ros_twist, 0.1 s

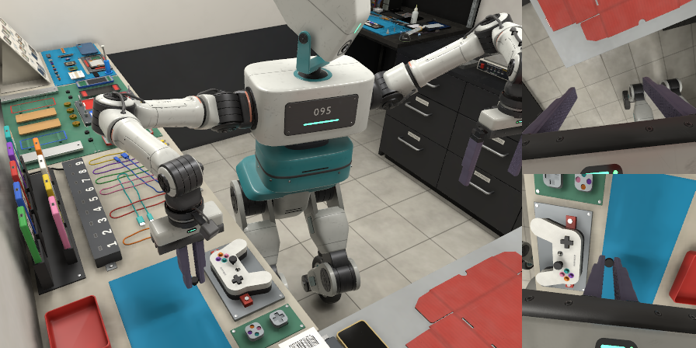R 458 -401 76, -1 0 -100, 23 -97 0, 16. L 429 313 176, 0 0 -100, 0 -100 0, 128. Base. Camera 1082 -444 766, -78 23 -57, 28 96 0

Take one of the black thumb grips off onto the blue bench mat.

right_twist: {linear: {x: 0.000, y: -0.001, z: -0.128}, angular: {x: 0.00, y: 0.00, z: 0.00}}
right_gripper: {position: 0.000}
left_twist: {linear: {x: 0.000, y: 0.000, z: 0.000}, angular: {x: 0.00, y: 0.00, z: 0.00}}
left_gripper: {position: 0.128}
cmd_vel: {linear: {x: 0.000, y: 0.000}, angular: {z: 0.00}}
